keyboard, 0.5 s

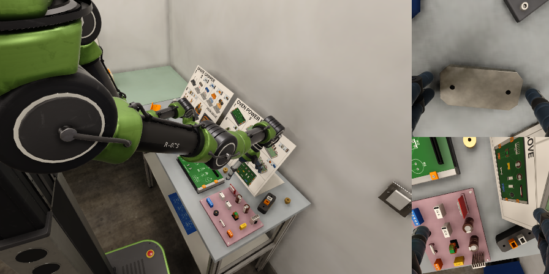R 213 709 619, 0 100 0, 93 0 38, 126, tips 0 -75 146, 12 74 147, -12 74 147. L -52 827 1004, -1 100 -2, 22 2 97, 116, tips 0 67 146, 12 -66 147, -12 -66 147. Base. Camera 847, 4 64 76, 100 -7 0

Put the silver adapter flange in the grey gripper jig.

L> x18 thumb 0 -8 0 index 0 7 0 middle 0 7 0
